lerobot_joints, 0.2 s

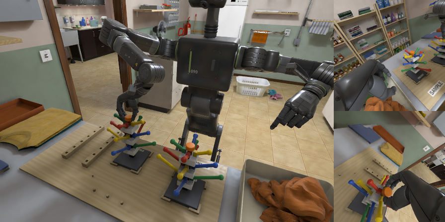R joints 112 26 -118 100 93 -104 157, 443 -200 247, 0 0 -100, 0 -100 0, 25, tips 15 27 124, 24 67 125, 6 67 125, -10 42 56, -22 42 51. L joints 114 103 -105 127 102 -46 10, 361 326 313, 15 -39 -91, -93 26 -26, 18, tips 15 -24 124, 16 -70 125, 6 -44 74, -10 -40 66, -22 -39 60. Torso joints 374. Base. Camera 959 189 644, -80 -34 -50, -40 92 2
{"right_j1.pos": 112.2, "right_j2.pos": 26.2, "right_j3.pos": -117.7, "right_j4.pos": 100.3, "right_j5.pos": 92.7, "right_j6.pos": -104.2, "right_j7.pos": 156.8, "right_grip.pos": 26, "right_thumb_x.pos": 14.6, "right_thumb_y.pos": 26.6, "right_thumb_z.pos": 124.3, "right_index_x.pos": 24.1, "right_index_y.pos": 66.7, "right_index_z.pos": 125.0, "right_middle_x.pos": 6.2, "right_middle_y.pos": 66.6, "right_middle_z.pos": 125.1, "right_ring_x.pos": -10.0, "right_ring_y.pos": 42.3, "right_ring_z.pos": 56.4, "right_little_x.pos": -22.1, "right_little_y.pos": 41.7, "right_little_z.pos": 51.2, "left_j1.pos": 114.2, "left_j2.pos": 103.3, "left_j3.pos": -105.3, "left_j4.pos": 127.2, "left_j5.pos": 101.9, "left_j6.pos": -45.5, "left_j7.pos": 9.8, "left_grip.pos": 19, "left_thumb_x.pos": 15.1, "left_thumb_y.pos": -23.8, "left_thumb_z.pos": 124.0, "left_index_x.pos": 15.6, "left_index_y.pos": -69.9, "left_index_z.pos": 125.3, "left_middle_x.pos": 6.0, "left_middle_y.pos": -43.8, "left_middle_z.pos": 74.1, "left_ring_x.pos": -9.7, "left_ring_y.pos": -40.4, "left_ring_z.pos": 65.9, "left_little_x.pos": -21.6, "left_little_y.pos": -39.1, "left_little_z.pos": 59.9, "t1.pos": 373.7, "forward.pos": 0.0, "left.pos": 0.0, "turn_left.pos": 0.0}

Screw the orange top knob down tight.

{"right_j1.pos": 112.1, "right_j2.pos": 26.2, "right_j3.pos": -117.7, "right_j4.pos": 100.2, "right_j5.pos": 92.7, "right_j6.pos": -104.2, "right_j7.pos": 156.8, "right_grip.pos": 28, "right_thumb_x.pos": 14.6, "right_thumb_y.pos": 25.1, "right_thumb_z.pos": 124.3, "right_index_x.pos": 23.9, "right_index_y.pos": 67.6, "right_index_z.pos": 125.2, "right_middle_x.pos": 6.2, "right_middle_y.pos": 67.2, "right_middle_z.pos": 125.3, "right_ring_x.pos": -10.1, "right_ring_y.pos": 42.2, "right_ring_z.pos": 56.6, "right_little_x.pos": -21.9, "right_little_y.pos": 41.8, "right_little_z.pos": 52.5, "left_j1.pos": 114.2, "left_j2.pos": 103.3, "left_j3.pos": -105.3, "left_j4.pos": 127.2, "left_j5.pos": 101.9, "left_j6.pos": -45.6, "left_j7.pos": 9.8, "left_grip.pos": 18, "left_thumb_x.pos": 15.1, "left_thumb_y.pos": -23.9, "left_thumb_z.pos": 124.0, "left_index_x.pos": 15.5, "left_index_y.pos": -69.5, "left_index_z.pos": 125.2, "left_middle_x.pos": 5.9, "left_middle_y.pos": -43.9, "left_middle_z.pos": 74.3, "left_ring_x.pos": -9.7, "left_ring_y.pos": -40.5, "left_ring_z.pos": 65.9, "left_little_x.pos": -21.1, "left_little_y.pos": -39.1, "left_little_z.pos": 59.3, "t1.pos": 373.7, "forward.pos": 0.1, "left.pos": -0.1, "turn_left.pos": 0.0}
